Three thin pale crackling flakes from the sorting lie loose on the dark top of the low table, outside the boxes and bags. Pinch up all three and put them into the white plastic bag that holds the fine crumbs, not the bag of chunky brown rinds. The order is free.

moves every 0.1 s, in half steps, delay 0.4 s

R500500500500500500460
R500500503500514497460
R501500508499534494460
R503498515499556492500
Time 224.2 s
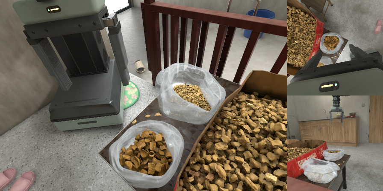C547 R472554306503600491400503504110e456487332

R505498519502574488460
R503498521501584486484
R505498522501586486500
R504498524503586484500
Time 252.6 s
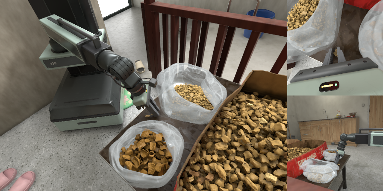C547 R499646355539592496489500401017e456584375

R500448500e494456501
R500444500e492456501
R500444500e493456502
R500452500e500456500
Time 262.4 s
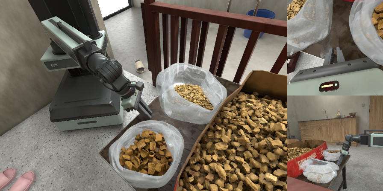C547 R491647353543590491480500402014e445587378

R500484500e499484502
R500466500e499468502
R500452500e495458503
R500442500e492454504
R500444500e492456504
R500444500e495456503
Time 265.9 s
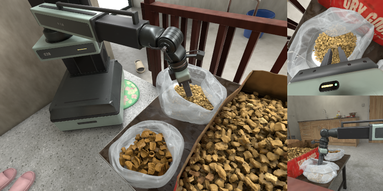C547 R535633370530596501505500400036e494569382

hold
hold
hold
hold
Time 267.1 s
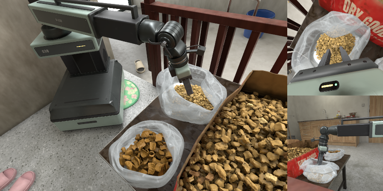C547 R535626370530595501505500400036e494562382

R500444500e500456500
R500446500e500456500
R500446500e500456500
R500446500e500456500
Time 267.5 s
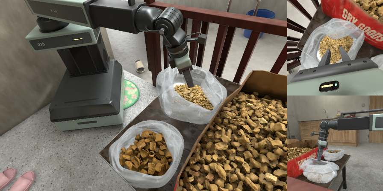C547 R535615370531595502505500400036e493552382

R500454500e504456501
R500466500e508464499
hold
hold
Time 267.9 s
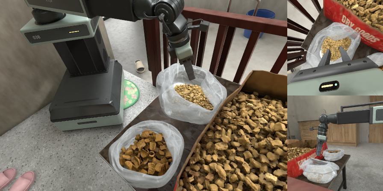C547 R535605370531595502505500400036e493542382

hold
hold
hold
R480494499501500493540
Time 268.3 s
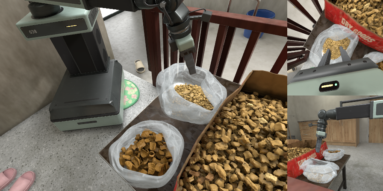C547 R535601370529596501505500400036e494537382

R458488497500500484540
R440480497499500479540
R432476498502500476540
R439476499502500478540
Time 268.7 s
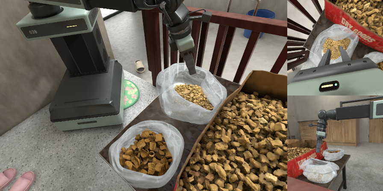C547 R534601370531595502505500400036e492537382

R454480499500500484534
R477490499499500492500
R493496499
hold
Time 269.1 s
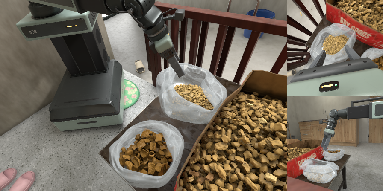C547 R520596369547588502505500400096e469537383

hold
hold
hold
hold
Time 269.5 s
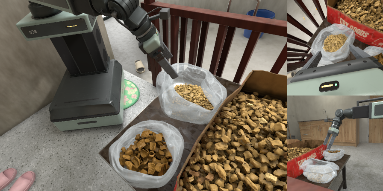C547 R517595369550587502505500400110e465537383

hold
hold
hold
hold
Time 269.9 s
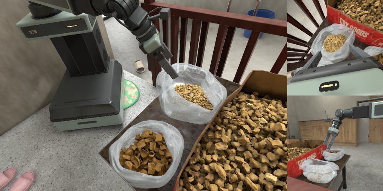C547 R517595369550587502505500400110e465537383

hold
hold
hold
hold
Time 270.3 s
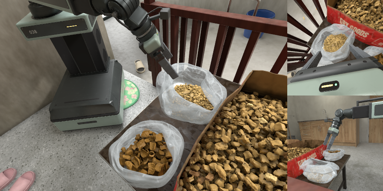C547 R517595369550587502505500400110e465537383

done
